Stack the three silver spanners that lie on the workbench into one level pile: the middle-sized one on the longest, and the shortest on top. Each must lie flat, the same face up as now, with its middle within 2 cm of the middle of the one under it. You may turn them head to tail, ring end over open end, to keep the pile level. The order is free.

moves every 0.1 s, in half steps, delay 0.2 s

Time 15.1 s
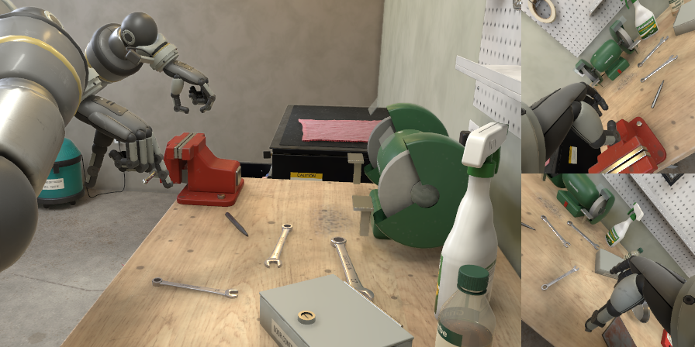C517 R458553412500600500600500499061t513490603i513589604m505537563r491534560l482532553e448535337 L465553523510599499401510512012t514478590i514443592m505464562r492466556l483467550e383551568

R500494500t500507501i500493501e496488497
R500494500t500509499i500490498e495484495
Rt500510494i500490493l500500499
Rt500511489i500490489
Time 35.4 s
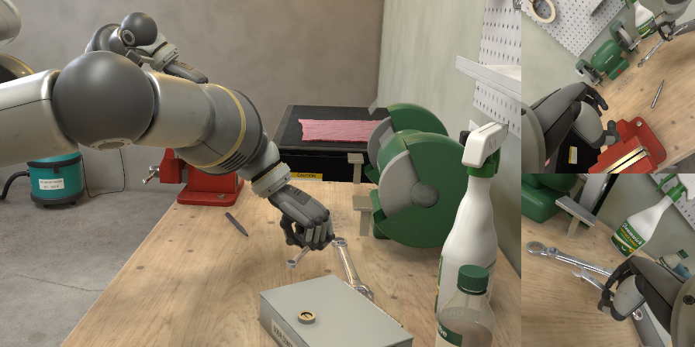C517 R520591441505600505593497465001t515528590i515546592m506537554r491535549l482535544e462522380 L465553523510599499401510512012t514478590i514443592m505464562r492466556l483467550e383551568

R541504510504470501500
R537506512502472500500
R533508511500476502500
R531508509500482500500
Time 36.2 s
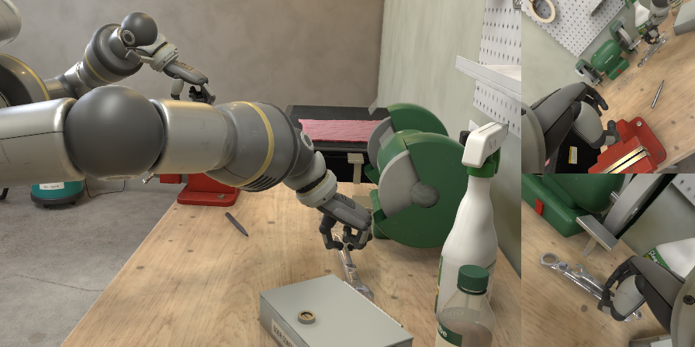C517 R535593445501600509600499501001t515528590i515546592m506537554r491535549l482535544e463530380 L465553523510599499401510512012t514478590i514443592m505464562r492466556l483467550e383551568

R504502501
hold
R500502500
hold
hold
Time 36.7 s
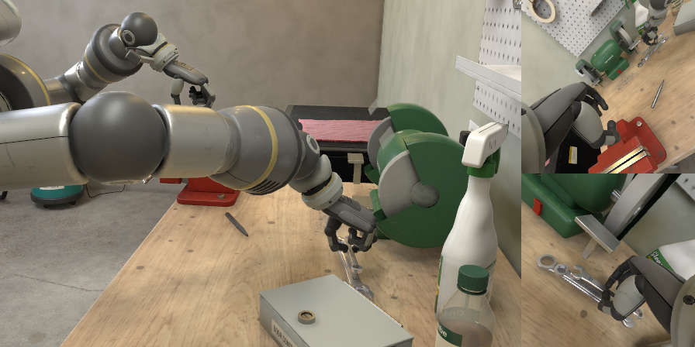C517 R537594446501600509600499501001t514528591i515546592m506537554r492536548l482535544e464532381 L465553523510599499401510512012t514478590i514443592m505464562r492466556l483467550e383551568

R500502500500498500500
R502506500502496500500
R502508498502496502500
R502510498502494502500
R504510501504494501500
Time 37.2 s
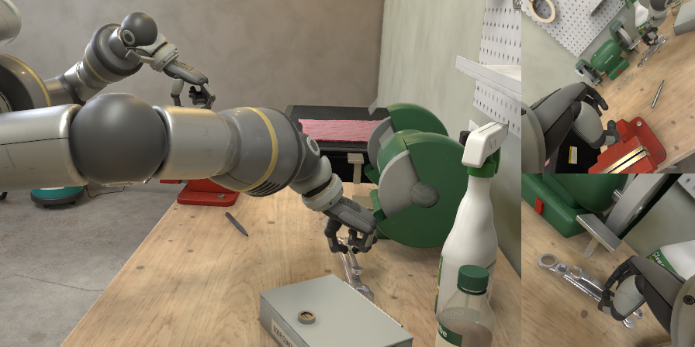C517 R537595446501600509600499502001t514528591i515546592m506537554r492536548l482535544e464532381 L465553523510599499401510512012t514478590i514443592m505464562r492466556l483467550e383551568

R504512501504494501500
R502512500
R500514500502498502500
R500512500
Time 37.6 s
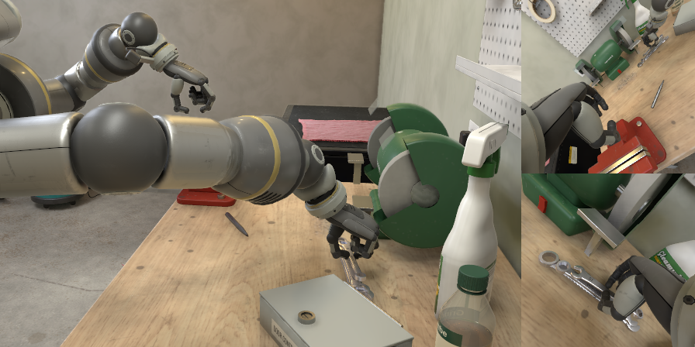C517 R538597446499599511600500506001t514528591i515546592m506537554r492536548l482535544e464535380 L465553523510599499401510512012t514478590i514443592m505464562r492466556l483467550e383551568

R500508500
hold
hold
hold
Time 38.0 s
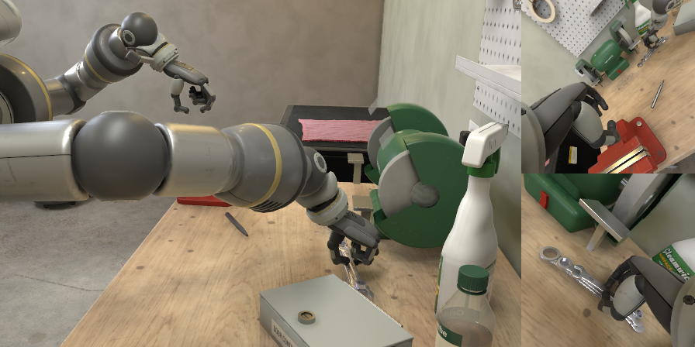C517 R538600446498599512600501507001t514528591i515546592m506537554r492536548l482535544e464536380 L465553523510599499401510512012t514478590i514443592m505464562r492466556l483467550e383551568

Rt500504498i501497498
Rt500501499i500499499
Rt500499500i500501500
hold
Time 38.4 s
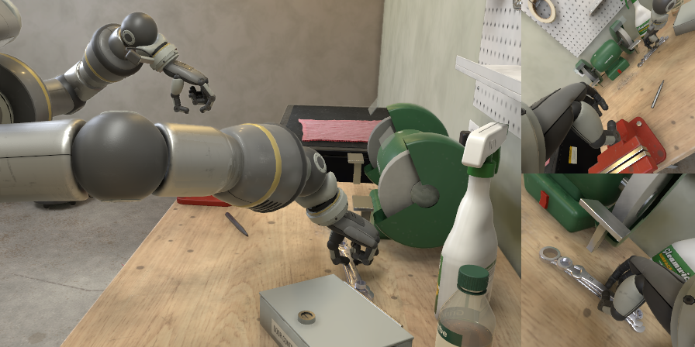C517 R538600446498599512600501507001t514528591i516546592m506537554r492536548l482535544e464536380 L465553523510599499401510512012t514478590i514443592m505464562r492466556l483467550e383551568

Rt500498500i500501500
Ri500502500
Rt500496500i499504500
Rt500494501i499509500m500500502r500500501l500500501
